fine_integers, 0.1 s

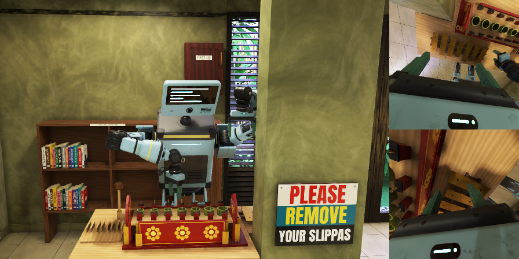R 374 -69 900, 0 1 -100, -83 -56 -1, 63. L 430 266 1233, 0 0 -100, 0 -100 0, 110. Base. Camera 2088 -91 1538, -98 7 -17, 7 100 1
37395,-6873,90005,-27670,14629,43,6291,42991,26560,123346,31392,38,-22,11000,0,0,0

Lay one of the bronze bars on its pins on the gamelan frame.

35541,-6123,88705,-28789,12288,58,6291,42999,26567,123348,31391,37,-19,11000,-2,7,0
